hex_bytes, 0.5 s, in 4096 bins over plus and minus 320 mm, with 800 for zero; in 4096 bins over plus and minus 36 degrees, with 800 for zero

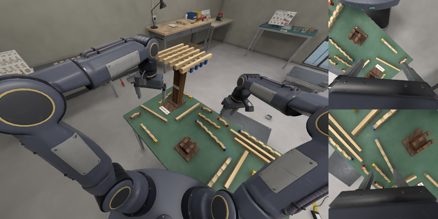R 367 506 398, 0 100 -1, -99 0 -15, 57. L -63 365 390, 0 100 0, -98 0 20, 110. Base. Camera 772, 0 76 65, 100 0 0

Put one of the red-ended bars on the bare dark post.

6F1668A2680F7F757EBA17FF7FE800800800800000800800800
